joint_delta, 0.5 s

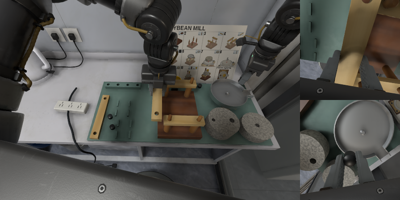R joints 116 26 -128 87 -65 25 78, 589 -278 961, 0 1 -100, 94 -34 0, 22. L joints 114 7 -110 111 -66 16 21, 452 56 955, 1 0 -100, 15 -99 0, 35. Torso joints 693. Base. Head 12 55. Camera 121 15 1378, 56 12 -82, 21 -98 0

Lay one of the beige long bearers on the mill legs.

R501499501502499499502478 L498438514418489530506465 B500500500
